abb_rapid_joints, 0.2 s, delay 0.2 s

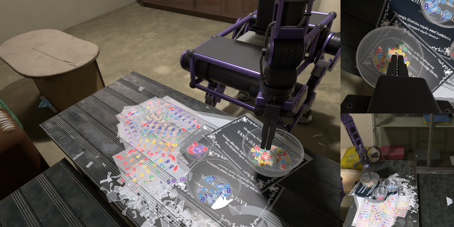R joints -33 83 -3 81 -2 4 16, 490 270 65, 20 7 -98, 32 -95 0, 1. Torso joints 41. Camera 939 436 568, -49 -59 -64, -69 71 -12
MoveAbsJ [-32.8,83.0,-2.5,81.3,-2.1,3.8,15.9], vmax, fine, tool0;
g_MoveTo 1.3;
Set_torso [40.8];

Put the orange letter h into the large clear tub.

MoveAbsJ [-33.1,89.1,-2.4,75.2,-1.7,3.8,16.1], vmax, fine, tool0;
g_MoveTo 0.0;
